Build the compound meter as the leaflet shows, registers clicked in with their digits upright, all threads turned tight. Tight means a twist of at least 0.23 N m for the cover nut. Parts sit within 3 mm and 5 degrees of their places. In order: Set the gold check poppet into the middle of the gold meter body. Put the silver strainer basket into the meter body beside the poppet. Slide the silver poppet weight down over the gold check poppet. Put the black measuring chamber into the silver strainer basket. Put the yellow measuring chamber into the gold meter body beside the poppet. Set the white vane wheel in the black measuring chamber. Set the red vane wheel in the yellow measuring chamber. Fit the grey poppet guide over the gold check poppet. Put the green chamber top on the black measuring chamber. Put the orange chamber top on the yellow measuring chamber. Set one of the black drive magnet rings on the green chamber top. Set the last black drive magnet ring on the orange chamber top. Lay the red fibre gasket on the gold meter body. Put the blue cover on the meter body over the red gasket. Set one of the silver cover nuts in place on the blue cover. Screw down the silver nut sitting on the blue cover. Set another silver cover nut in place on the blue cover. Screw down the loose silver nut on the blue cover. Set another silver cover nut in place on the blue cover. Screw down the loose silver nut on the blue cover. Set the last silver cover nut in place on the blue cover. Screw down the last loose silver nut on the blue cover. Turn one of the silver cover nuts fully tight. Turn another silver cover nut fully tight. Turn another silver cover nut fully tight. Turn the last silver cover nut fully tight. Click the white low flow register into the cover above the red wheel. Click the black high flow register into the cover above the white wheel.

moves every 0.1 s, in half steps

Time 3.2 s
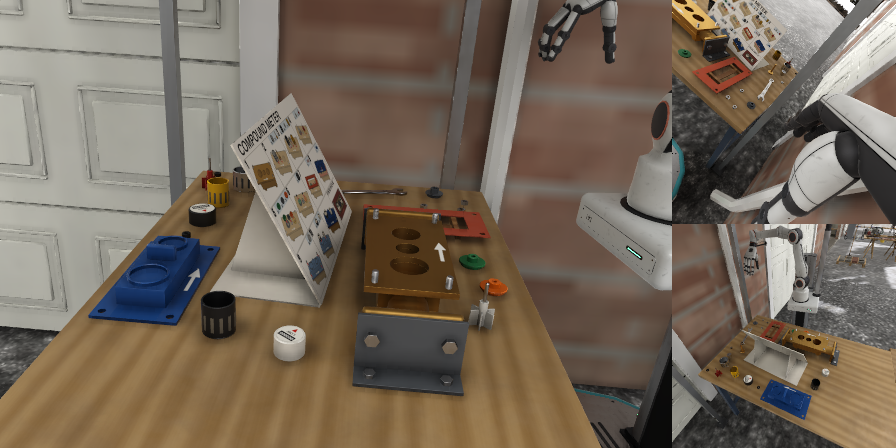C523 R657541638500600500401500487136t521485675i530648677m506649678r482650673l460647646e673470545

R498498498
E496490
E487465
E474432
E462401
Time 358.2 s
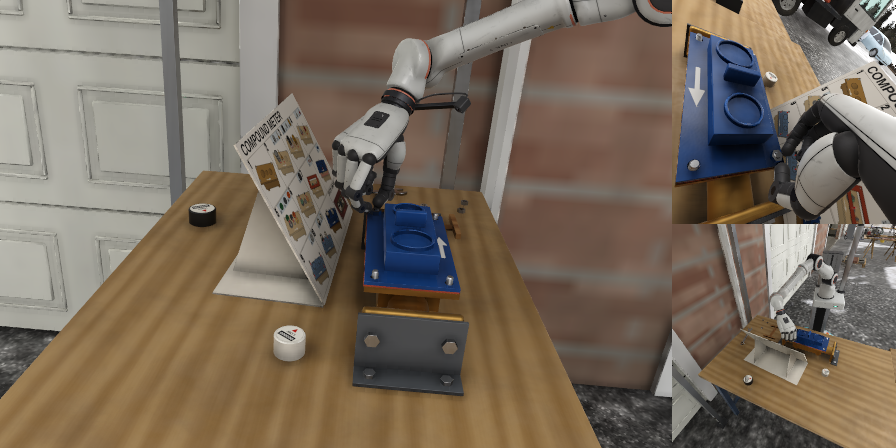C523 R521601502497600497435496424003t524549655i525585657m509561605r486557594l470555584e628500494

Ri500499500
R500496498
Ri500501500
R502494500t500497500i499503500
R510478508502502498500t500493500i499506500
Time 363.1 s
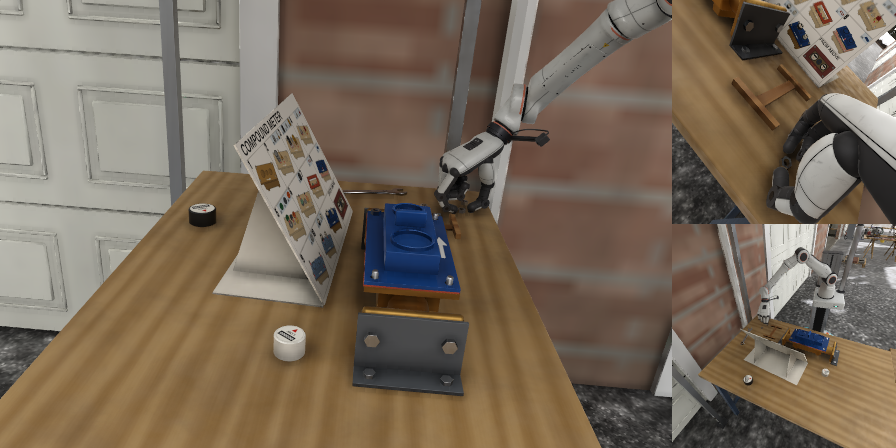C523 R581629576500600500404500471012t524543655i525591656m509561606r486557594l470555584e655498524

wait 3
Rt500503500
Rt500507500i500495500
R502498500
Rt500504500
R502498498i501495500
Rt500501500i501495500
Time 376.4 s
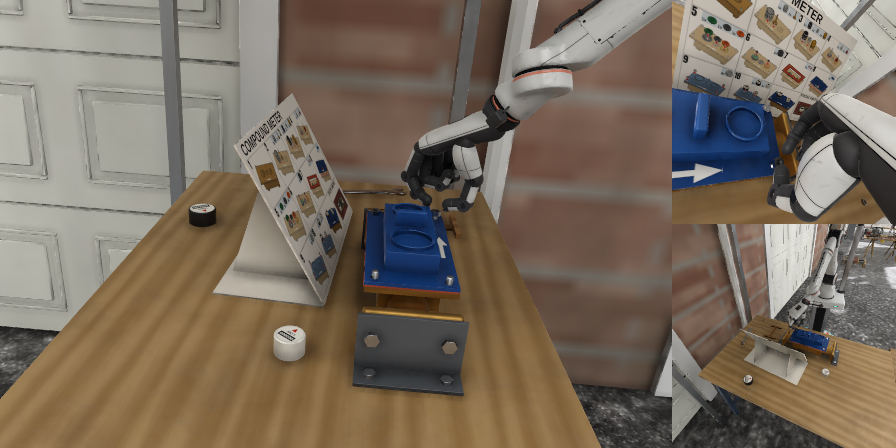C523 R551596498500600500421500561008t524546654i525589657m508562605r486557594l470556585e660467469

R502506500500500502500
R502510500502500504500
R502510500
R504510500502500502500
R504510500502500504500
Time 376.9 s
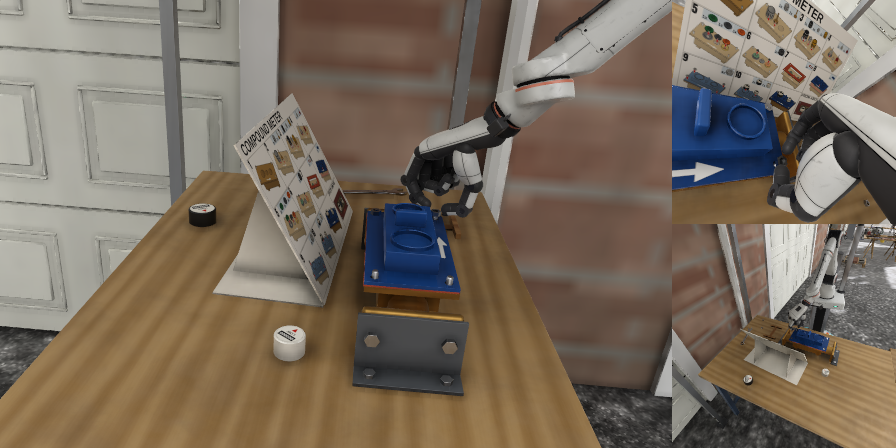C523 R551599498498600502421498561008t524546654i525589657m508562605r486557594l470556585e659468469

R502510498502500504500
R502510498
R502510500
R502508502
R502506502
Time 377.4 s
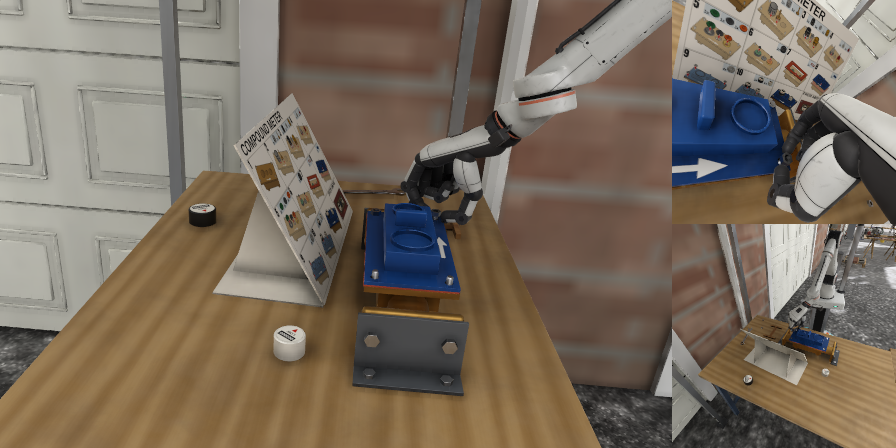C523 R551602498497600503421496561008t524546654i526588657m508562605r486557594l470556585e657468469

R502504500i499500500
R502498500
hold
hold
hold
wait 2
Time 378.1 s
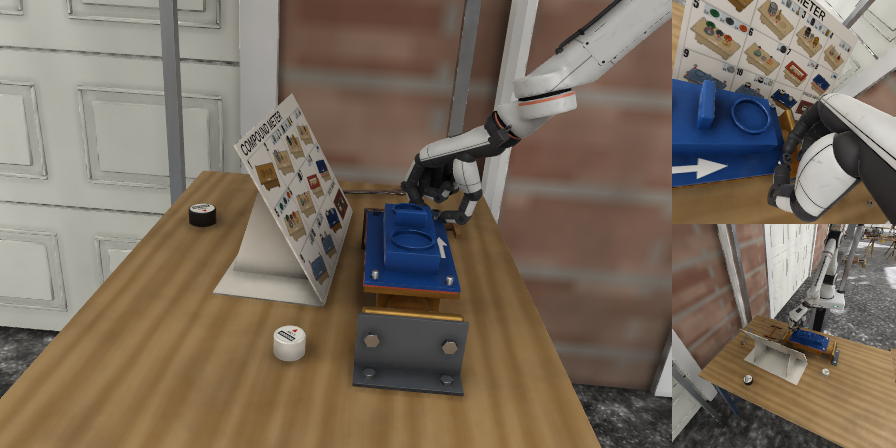C523 R551602498496600503421496561008t524546654i525588656m509562605r486557594l470556585e657468469

R514496514t500503500i500497500
R520494524t501503499i501497499l500500499
R500494512t502514495i503487494m500500497r500501497l500500497
R474498490t503524488i505477487m500500495r500500496l501500496
R474500468t499496502i499501502m500500501r500500501l500500501
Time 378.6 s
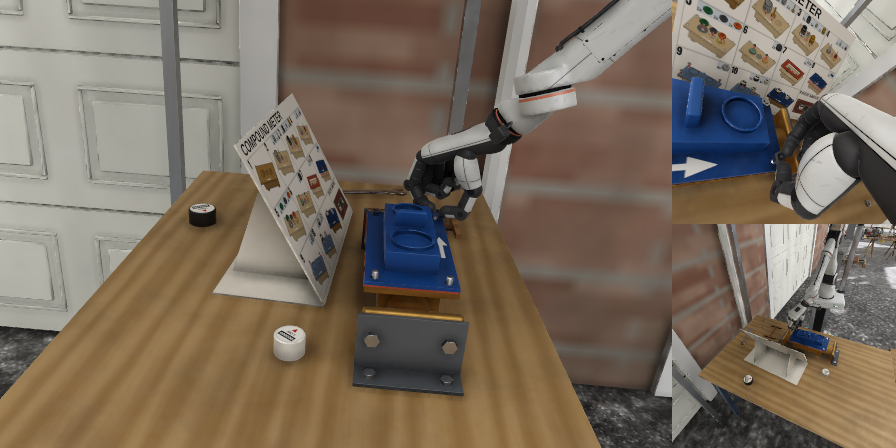C523 R551601500497600502421496561000t521552652i526580653m509561602r486557591l470556582e657468470

R481496456t504501500i500501501m500500501r500500501l500500501
R503496468t508506498i501496499m500501498r500501497l500501498
R526500498t505510496m500500495r500500496l501501496
R530500528t500497502i499503502m500500503r500500502l500500502
R525502544m500499505r500500503l500499504
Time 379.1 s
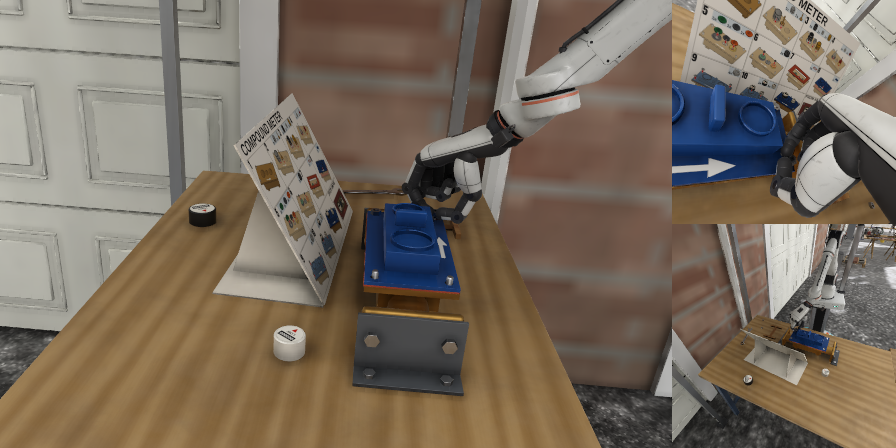C523 R550601495496600503420495560000t525557651i527582655m509562600r486557589l470556580e659468468

R504498496500500500500t497492504m500500505r500500503 B500500500
Rt497496502i499498500r500500502
R492496480500500502500t500499500i500496498
Ri500496499
R504498500i500496498
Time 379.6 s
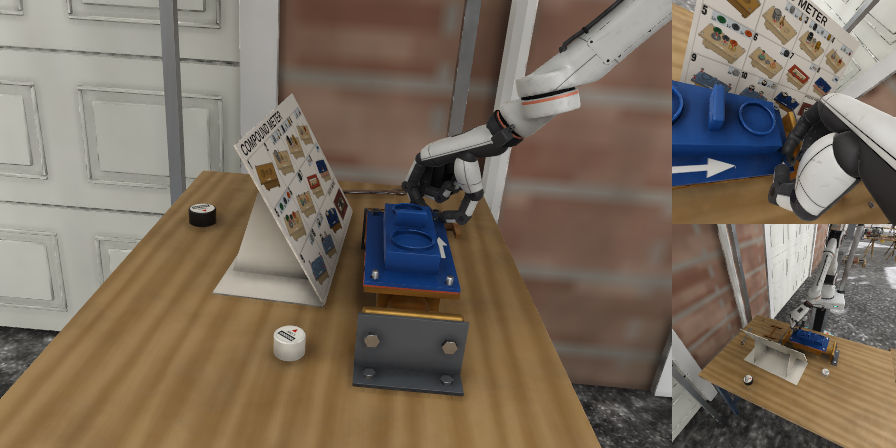C523 R550601495496600503420495560005t524548655i525587658m509561605r486557594l469555584e658468468

hold
R502498502i500496498
R498500516i500495498
R492500526500502500500
R490500506
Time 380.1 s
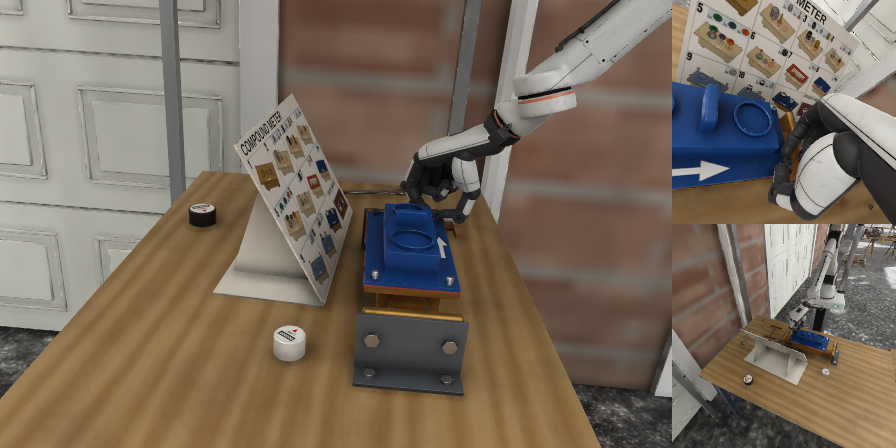C523 R550601498496600502421496561004t525547655i525583656m509561605r486557594l469555584e657468469

R494498476t500502500
R512498480i500501500
R532498504
R532498530i500501501
R523502542i500497499
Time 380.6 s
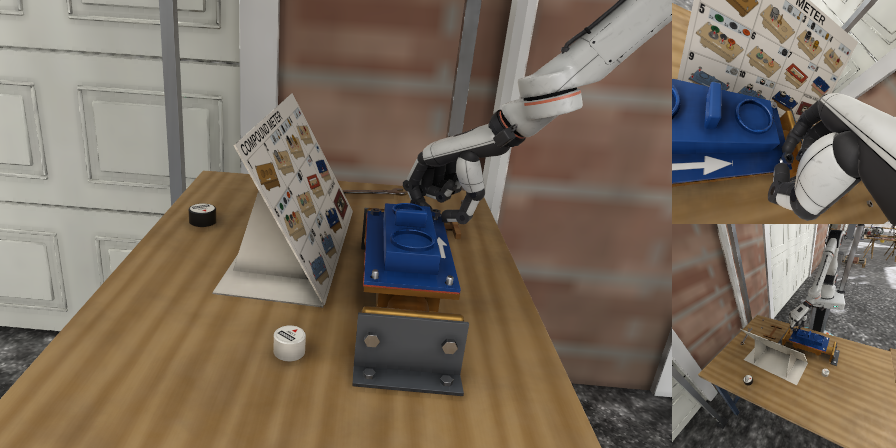C523 R552601497496600503421495560005t525549655i525590658m509561605r486557594l469555584e659467469

R498500524i500494498
R472496494
R472498472
R488498462
R510498478t502503499i500499500
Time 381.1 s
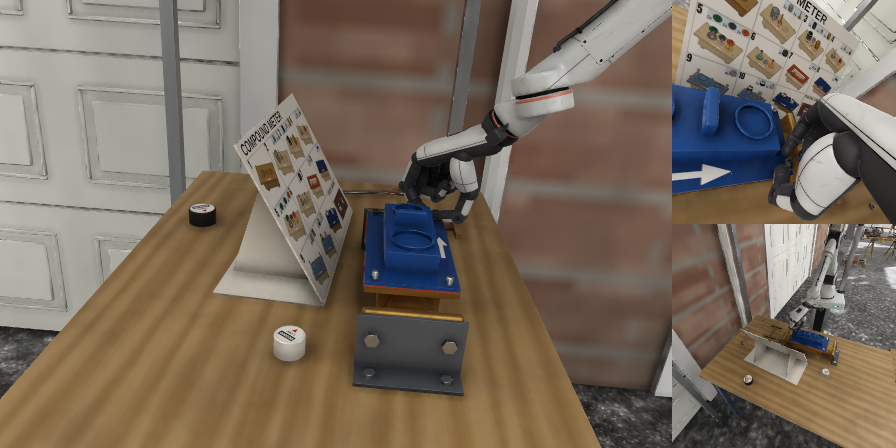C523 R549601496496600502421495561004t524548655i525585657m509561605r486557594l469555584e657469468

R532500504i500499500
R530498528i500500499
R523500542t499500500i500497499
R500500526i501494497
R474498496i501496499
